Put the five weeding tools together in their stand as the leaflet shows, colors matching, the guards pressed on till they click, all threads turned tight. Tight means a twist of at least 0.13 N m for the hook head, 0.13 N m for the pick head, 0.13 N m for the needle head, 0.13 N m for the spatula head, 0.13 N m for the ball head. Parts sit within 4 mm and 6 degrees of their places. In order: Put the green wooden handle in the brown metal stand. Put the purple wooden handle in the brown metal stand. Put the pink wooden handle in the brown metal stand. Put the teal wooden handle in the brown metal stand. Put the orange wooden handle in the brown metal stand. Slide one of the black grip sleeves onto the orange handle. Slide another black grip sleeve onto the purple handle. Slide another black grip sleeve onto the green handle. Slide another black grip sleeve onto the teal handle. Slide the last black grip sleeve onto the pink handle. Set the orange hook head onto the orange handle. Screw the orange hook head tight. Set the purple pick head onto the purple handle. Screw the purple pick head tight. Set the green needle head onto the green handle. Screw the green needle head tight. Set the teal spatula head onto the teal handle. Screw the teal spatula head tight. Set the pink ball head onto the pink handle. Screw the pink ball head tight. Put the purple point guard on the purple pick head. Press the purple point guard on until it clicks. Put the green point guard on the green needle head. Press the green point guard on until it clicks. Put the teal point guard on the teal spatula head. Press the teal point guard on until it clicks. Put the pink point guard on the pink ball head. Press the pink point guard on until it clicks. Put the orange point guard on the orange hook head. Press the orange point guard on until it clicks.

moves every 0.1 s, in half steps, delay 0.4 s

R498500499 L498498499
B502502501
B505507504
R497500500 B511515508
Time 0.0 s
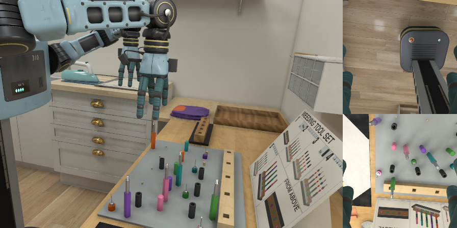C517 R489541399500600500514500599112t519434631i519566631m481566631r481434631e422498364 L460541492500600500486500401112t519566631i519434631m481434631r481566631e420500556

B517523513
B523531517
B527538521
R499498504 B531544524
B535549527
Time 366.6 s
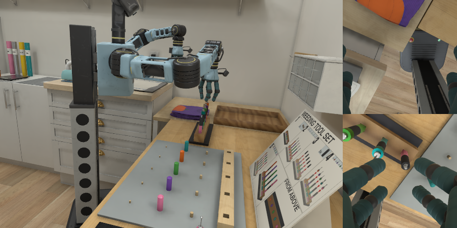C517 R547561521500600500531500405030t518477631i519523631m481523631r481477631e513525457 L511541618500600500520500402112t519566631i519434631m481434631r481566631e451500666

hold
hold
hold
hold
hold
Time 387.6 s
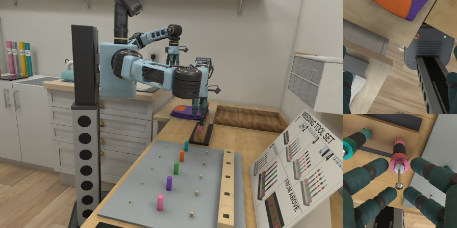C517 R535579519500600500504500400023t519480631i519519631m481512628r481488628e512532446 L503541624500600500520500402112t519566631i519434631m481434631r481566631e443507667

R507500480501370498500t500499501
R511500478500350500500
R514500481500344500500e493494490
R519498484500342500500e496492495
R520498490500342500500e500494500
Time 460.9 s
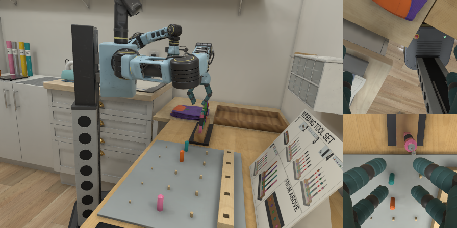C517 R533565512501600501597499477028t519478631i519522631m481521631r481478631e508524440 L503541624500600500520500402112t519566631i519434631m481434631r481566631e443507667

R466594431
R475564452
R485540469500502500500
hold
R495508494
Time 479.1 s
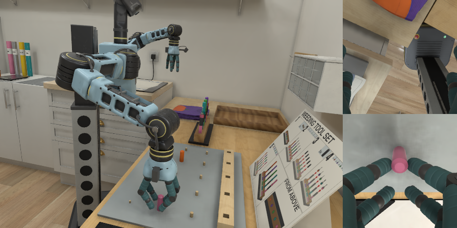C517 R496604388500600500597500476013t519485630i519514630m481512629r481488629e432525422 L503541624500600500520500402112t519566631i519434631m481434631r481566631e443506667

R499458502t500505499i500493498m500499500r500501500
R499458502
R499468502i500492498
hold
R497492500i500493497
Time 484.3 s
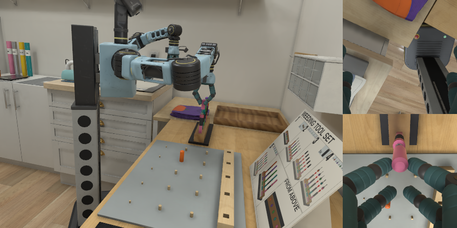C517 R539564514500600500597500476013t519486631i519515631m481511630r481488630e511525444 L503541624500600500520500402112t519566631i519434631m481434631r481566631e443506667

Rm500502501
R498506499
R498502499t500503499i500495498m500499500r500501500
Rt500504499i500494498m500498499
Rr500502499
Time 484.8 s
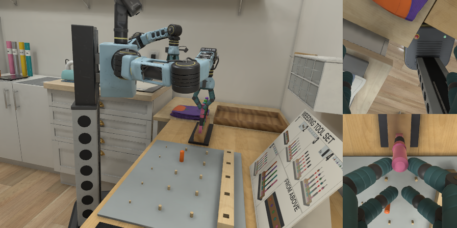C517 R539569514500600500597500476012t519486631i519515631m481510629r481490630e511527444 L503541624500600500520500402112t519566631i519434631m481434631r481566631e443506667

hold
Rt500503499i500496499
Rt500501499i500499499r500499500
R498502499t500499500i500501500m500502500r500498501
R498500499t500497500i500503500m500504501r500496501
R498496499t500495500i500504500m500505501r500495501
R499476502
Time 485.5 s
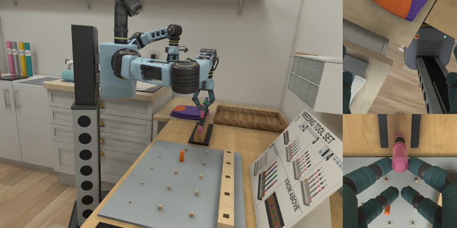C517 R539570514500600500597500476012t519486631i519515631m481509629r481491629e511527444 L503541624500600500520500402112t519566631i519434631m481434631r481566631e443506667

R499458502t500504500i500495500m500498501r500502501
R499460502t500504500i500495500m500498501r500503501
R497476500t500504500i500495500m500497501
Rt500504501i500495500m500496501r500504501
R498500499t500504500i500495500m500496500r500504500
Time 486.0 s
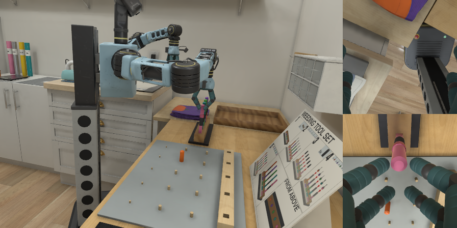C517 R539568514500600500597500476021t519481631i519519631m481513630r481486630e511527444 L503541624500600500520500402112t519566631i519434631m481434631r481566631e443506667

Rt500505500i500495500m500495500r500505500
R498504499t500506500i500495500m500495500r500505500
R498506499t500505500i500495500
R498512499t500501499i500499499m500498499r500502499
R498518499t500504498i500493497m500491496r500509496
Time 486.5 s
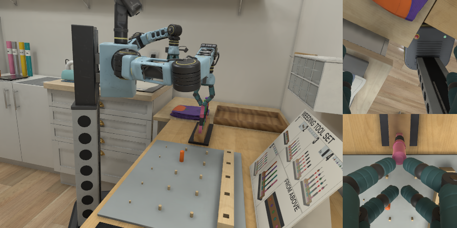C517 R539564514500600500597500476005t519489631i519510631m481508631r481492631e511526445 L503541624500600500520500402112t519566631i519434631m481434631r481566631e443506667

R498524499t500506498i500490496m500489495r500512495
R498526499
R498526499
R500526497t500505498
R500524497
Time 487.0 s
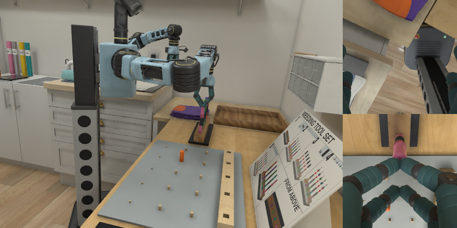C517 R539566514500600500597500476000t519493630i519507631m481506631r481494632e511526444 L503541624500600500520500402112t519566631i519434631m481434631r481566631e443506667

R500510497e503496502
R500496497i500490496r500510495
R500492497t500501499i500495497m500495497r500504497
R498490499t500493500i500504499m500505499r500494499
R496490499t500488501i500512501m500512500r500488500
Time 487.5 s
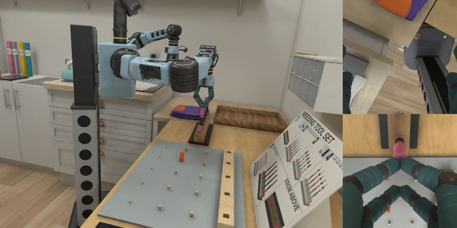C517 R539566515502600502597499476000t519494630i519508631m481506632r481494632e511526444 L503541624500600500520500402112t519566631i519434631m481434631r481566631e443506667

R496492499t500489501i500512501m500512500r500488500
R497498500
R498506499
R498522499
R498532499t500505500i500495500m500495500r500505500
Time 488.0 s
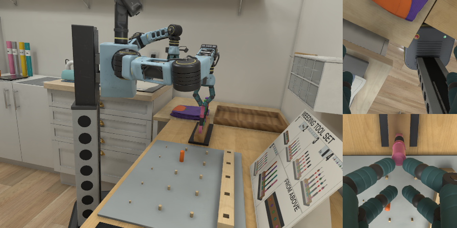C517 R539565514500600500597500476012t519485631i519513631m481513631r481487631e511525444 L503541624500600500520500402112t519566631i519434631m481434631r481566631e443506667

R498530499t500503499i500495499m500495499r500506499
R498520499t500504500i500496500m500496500r500504500
Rt500504499i500494498m500494498r500506498
Rt500508497i500488495m500488495r500511495
Ri500488495
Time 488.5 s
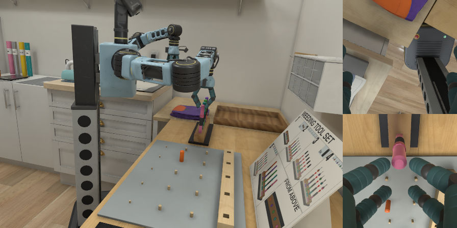C517 R539568514500600500597500476017t519484631i519517631m481516631r481483631e511526444 L503541624500600500520500402112t519566631i519434631m481434631r481566631e443506667

R498498499t500507497m500493497r500507497
R498492499t500507498i500489496m500497499
R498486499r500503499
R498480499
R498480499
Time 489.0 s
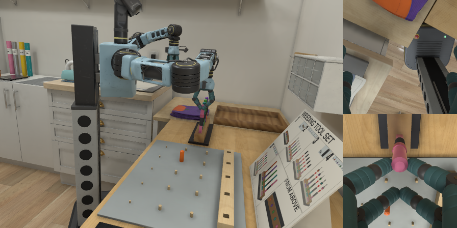C517 R539570514500600500597500476011t519486630i519514630m481506628r481493628e511527444 L503541624500600500520500402112t519566631i519434631m481434631r481566631e443506667

R498484499
Rt500505498i500490497m500498500r500502500
Ri500491497m500499500
hold
R497498500i500492497r500501499
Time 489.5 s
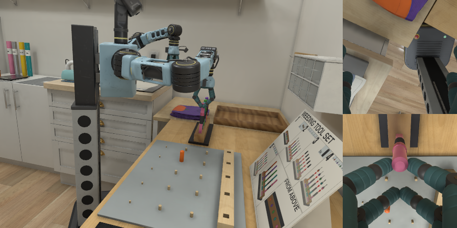C517 R539567514500600500597500476011t519486630i519514630m481506628r481493628e511526444 L503541624500600500520500402112t519566631i519434631m481434631r481566631e443506667

Rt500504499m500499500
R497500500i500493498m500501500r500499500
R498508499
R498516499
R498518499
R498518499t500503499i500495498
R498510499t500501499i500498499
Rt500499500i500501500m500501500r500499500
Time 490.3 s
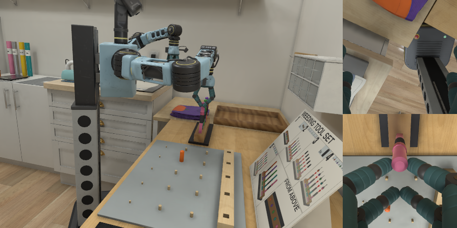C517 R539566514500600500597500476012t519486631i519514631m481508629r481492628e511526444 L503541624500600500520500402112t519566631i519434631m481434631r481566631e443506667

Rt500497500i500503500m500503500r500497500
R498498499t500495500i500505500m500506500r500494500
Rt500493500i500507500m500510502r500490502
Rt500495500i500505500m500510502r500490502
Rm500508502r500492502
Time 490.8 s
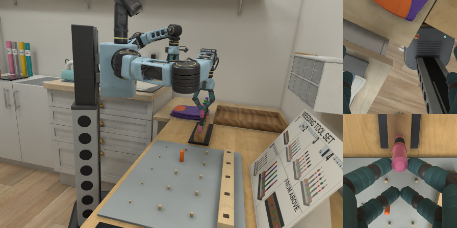C517 R539569514500600500597500476014t519485631i519515631m481508628r481492628e511527444 L503541624500600500520500402112t519566631i519434631m481434631r481566631e443506667

hold
Rm500503501r500497501
hold
R498496499
R498482499
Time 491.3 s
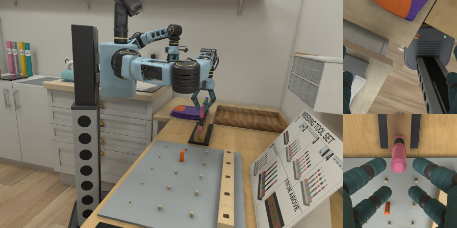C517 R539569514500600500597500476028t519478631i519522631m481519630r481481630e511527444 L503541624500600500520500402112t519566631i519434631m481434631r481566631e443506667

R498466499
R497454500
R496450499
R497462500
hold
hold
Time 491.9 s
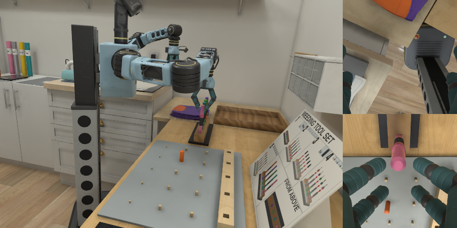C517 R539567514500600500597500476028t519478631i519522631m481522631r481478631e511526444 L503541624500600500520500402112t519566631i519434631m481434631r481566631e443506667

hold
hold
R498498499 L498498499
R498488499e500484500 L498488499e501488498
R498472499e500468500 L498472499e501472498
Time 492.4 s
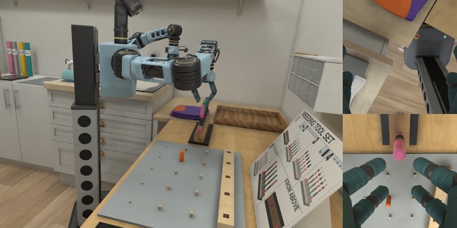C517 R539561514500600500597500476028t519478631i519522631m481522631r481478631e512524445 L503541624500600500520500402112t519566631i519434631m481434631r481566631e443506667

R498452499e500452500 L498452499e501456498
R497440498e502446501 L497440500e503446500
R497436498e502442501 L497436500e503442500
R498438499e502442501 L498438499e503440500
R498448499e500444500 L498448499e502442501
R498466499e500458500 L498466499e500456500
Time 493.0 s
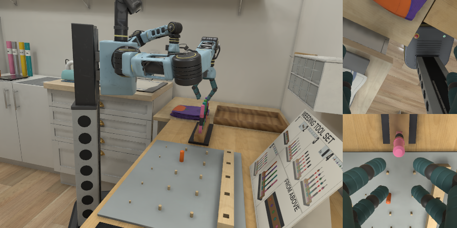C517 R539556514500600500597500476028t519478631i519522631m481522631r481478631e512521445 L503537624500600500520500402112t519566631i519434631m481434631r481566631e443503667

hold
hold
hold
hold
R488514476
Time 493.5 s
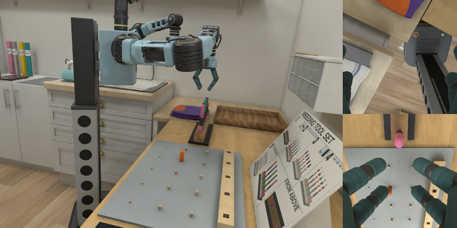C517 R539546514500600500597500476028t519478631i519522631m481522631r481478631e512510445 L503527624500600500520500402112t519566631i519434631m481434631r481566631e443492667

R477532454500498500500
R463556421 L497498498
R455572401500496500500
R449586389
R447594385499496502500
R446598387499496502500
